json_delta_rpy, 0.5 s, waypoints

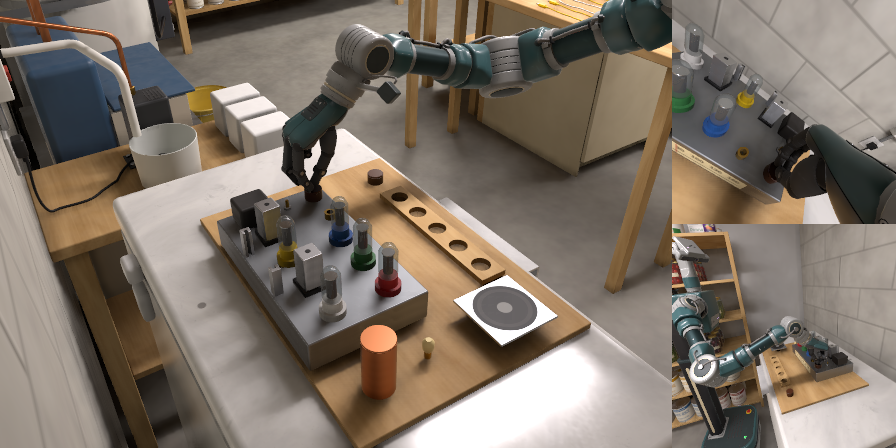R 623 -322 98, 5 1 -100, 98 17 5, 0, tips 15 44 122, 23 56 124, 6 56 124, -10 40 63, -21 39 57. Base. Camera 854 516 652, -25 -76 -60, -94 33 -4

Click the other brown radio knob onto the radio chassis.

{"arm": {"position": {"x": -3.2, "y": 2.5, "z": 15.6}, "rotation": {"roll": -0.4, "pitch": 2.2, "yaw": -2.5}, "grip": 0.22, "thumb": {"thumb_x": -0.6, "thumb_y": -15.3, "thumb_z": 2.2}, "index": {"index_x": 0.6, "index_y": 7.5, "index_z": 1.2}, "middle": {"middle_x": 0.6, "middle_y": 8.9, "middle_z": 1.6}, "ring": {"ring_x": -0.2, "ring_y": 0.2, "ring_z": 1.9}, "little": {"little_x": -0.6, "little_y": -0.2, "little_z": 2.0}}, "base": {"forward": -0.2, "left": 0.0, "turn_left": 0.0}}
